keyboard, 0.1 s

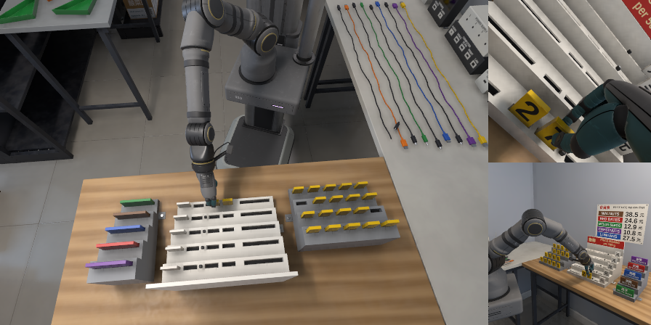R -101 753 257, 1 99 -14, 8 -14 -99, 3, tips 13 29 104, 13 51 105, 6 38 53. Base. Camera 1625, -1 89 46, 100 1 0

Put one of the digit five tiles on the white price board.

> z5 thumb 0 -1 0 index 0 1 0 middle 0 -1 2
